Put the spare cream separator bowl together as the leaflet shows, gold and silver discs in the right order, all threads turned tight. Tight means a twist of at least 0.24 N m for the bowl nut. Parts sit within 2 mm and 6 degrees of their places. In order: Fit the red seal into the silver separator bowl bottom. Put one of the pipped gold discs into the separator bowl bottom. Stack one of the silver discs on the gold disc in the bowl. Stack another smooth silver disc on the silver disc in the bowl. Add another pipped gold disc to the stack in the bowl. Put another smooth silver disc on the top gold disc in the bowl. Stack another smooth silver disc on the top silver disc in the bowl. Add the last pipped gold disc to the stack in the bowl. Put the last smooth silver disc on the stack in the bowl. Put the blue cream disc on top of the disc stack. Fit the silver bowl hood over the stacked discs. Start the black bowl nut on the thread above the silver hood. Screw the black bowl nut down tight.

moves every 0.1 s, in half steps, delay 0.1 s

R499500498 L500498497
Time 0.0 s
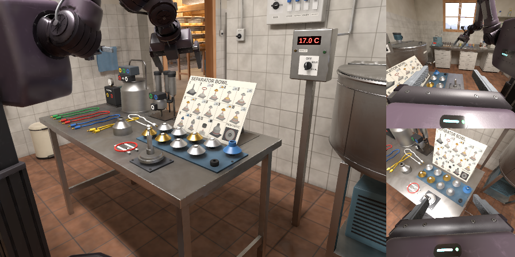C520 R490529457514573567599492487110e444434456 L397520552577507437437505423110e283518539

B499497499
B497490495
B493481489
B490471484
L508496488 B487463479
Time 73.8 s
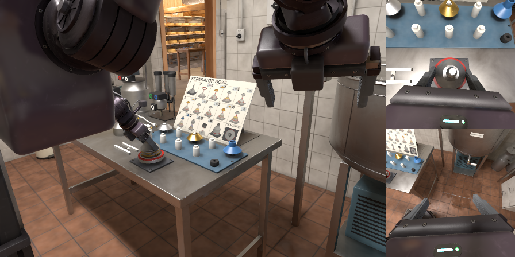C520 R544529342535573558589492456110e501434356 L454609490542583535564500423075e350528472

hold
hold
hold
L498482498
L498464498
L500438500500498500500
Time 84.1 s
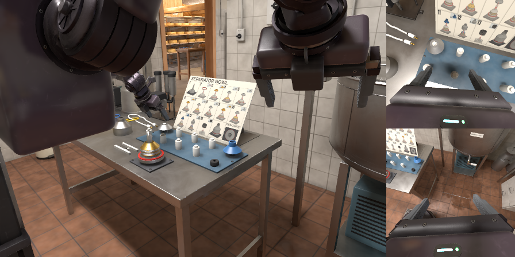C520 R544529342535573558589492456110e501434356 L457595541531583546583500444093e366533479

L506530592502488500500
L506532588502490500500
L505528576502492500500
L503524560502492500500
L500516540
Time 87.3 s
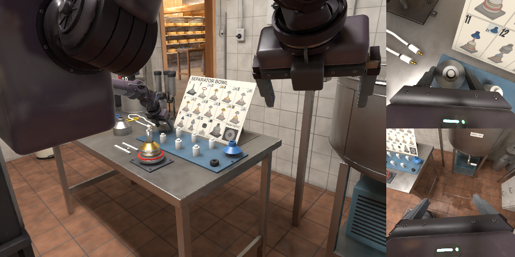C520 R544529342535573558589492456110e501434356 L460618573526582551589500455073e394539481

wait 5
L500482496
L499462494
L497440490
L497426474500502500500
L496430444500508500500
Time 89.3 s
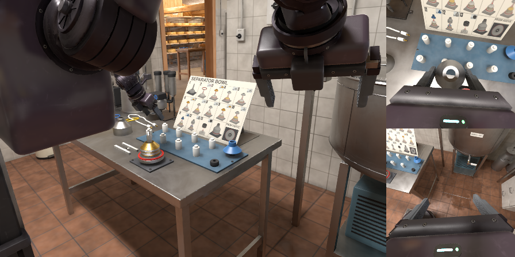C520 R544529342535573558589492456110e501434356 L456588518538582543574500433073e356527476

L492498392500514500500
L493500402500512500500
L495500420498510500500
L498502446498508500500
L498500468
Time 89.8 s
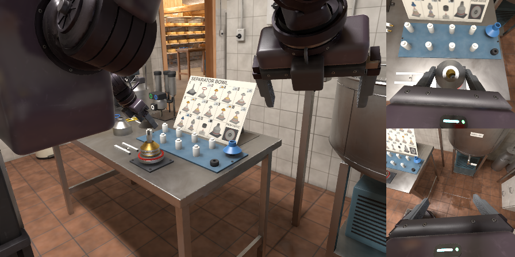C520 R544529342535573558589492456110e501434356 L454587492542583537566500425073e349522474

L498500484500502500500
L499500492
hold
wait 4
L498500500
hold
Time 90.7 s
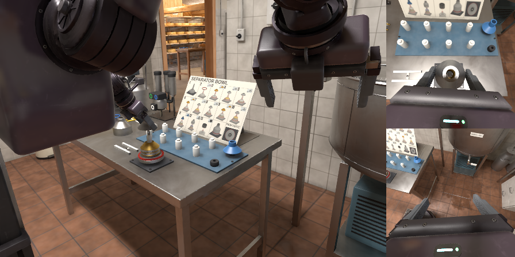C520 R544529342535573558589492456110e501434356 L455587490543583537565500424073e349522474

hold
hold
L500508498
L500522498
L500536500
L500544500
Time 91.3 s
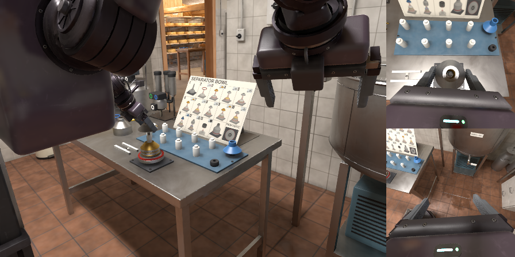C520 R544529342535573558589492456110e501434356 L454590490543583537565500424073e349523474

L500550498
L498550498
L498540498
L498528498
L498520498
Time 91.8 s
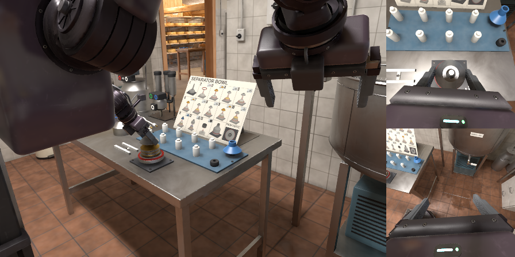C520 R544529342535573558589492456110e501434356 L455603490543583537565500424073e349527472

L500514498500500500517
L500506498
hold
hold
hold
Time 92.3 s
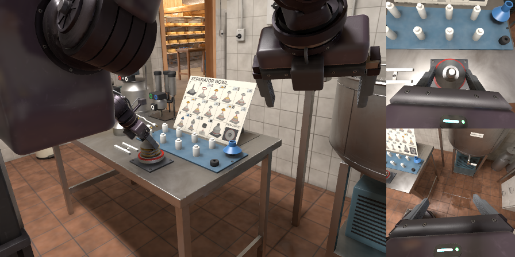C520 R544529342535573558589492456110e501434356 L455607490543583537565500424073e349528471

hold
hold
hold
L500486498500502500500
L500468498
L502444498500504500500
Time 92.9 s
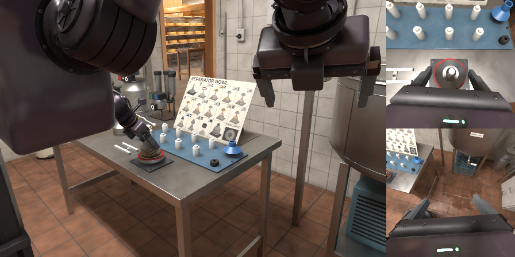C520 R544529342535573558589492456110e501434356 L455606490543583536564500424090e349528471

L508424499500506500500
L532424500500508500500
L559438503500510500472
L581468505500510500500
L593494506500508500500
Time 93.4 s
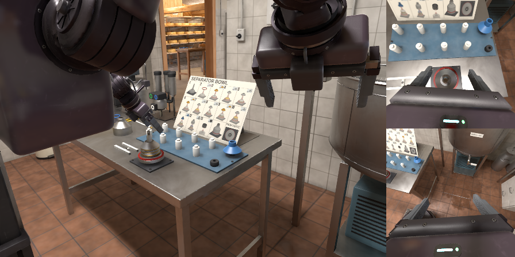C520 R544529342536573558589492456110e501434356 L460590490545583534560500420090e354529475

L599508505500508500500
L597510505500508500500
L597510505500508500500
L595512503500508500500
L595514505502508500500
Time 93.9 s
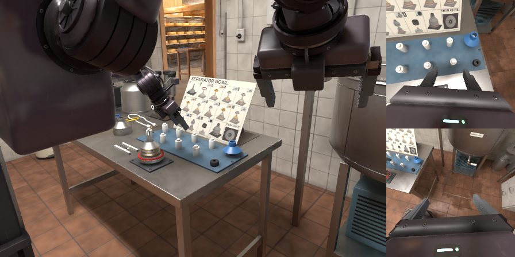C520 R545529342535573558589492456110e501434356 L486589492547583530553500415062e381543477

L593516508502506498500
L593520506500506498500
L593522506500508500500
L591524508500508500500
L587526508500506498500
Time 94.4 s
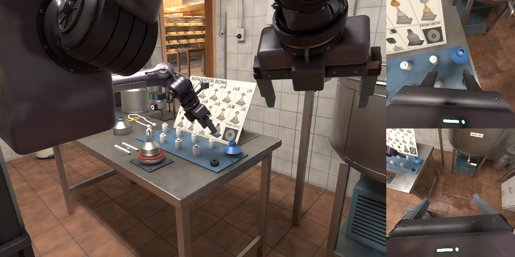C520 R545529342535573558589492456110e501434356 L516595494549583526546500411062e405545476

L573524506502506498500
L559520505502504498500
L539514506500502498500
L521508504500502498500
L506502501
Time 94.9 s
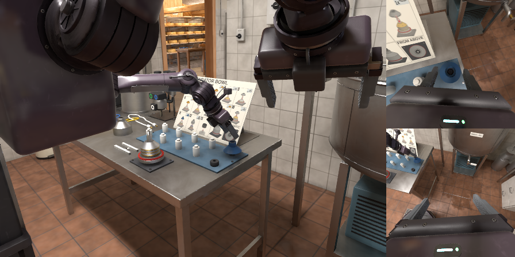C520 R545529342535573558589492456110e501434356 L536602496550583523542500409062e423542471

hold
hold
hold
L498500500
hold
L498500500500500500486
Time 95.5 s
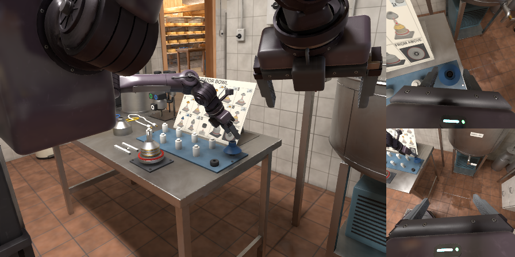C520 R545529342535573558589492456110e501434356 L537602496551583523541500409062e424541471

L496510500
L496522498
L498530498
L498528498
L496524498
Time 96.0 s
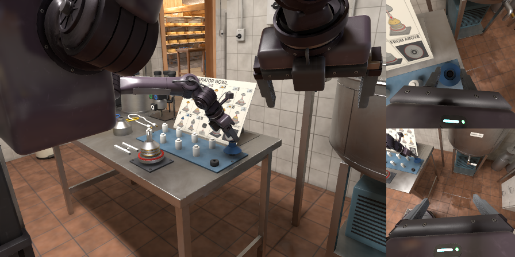C520 R545529342535573558589492456110e501434356 L537607496551583523541500409048e425542470

L496516500
hold
L498500500
hold
L498498500500500500480
